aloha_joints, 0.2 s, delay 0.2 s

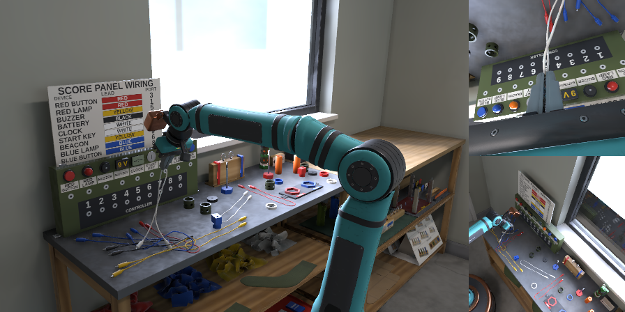R joints -16 -13 102 -7 57 13, 630 140 1101, 57 6 -82, -10 100 0, 1. Camera -524 739 1508, 76 -58 -28, -61 -80 1
[-0.281, -0.227, 1.779, -0.125, 0.988, 0.220, 0.01]

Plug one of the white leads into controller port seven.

[-0.100, -0.168, 1.684, -0.005, 1.012, 0.005, 0.00]
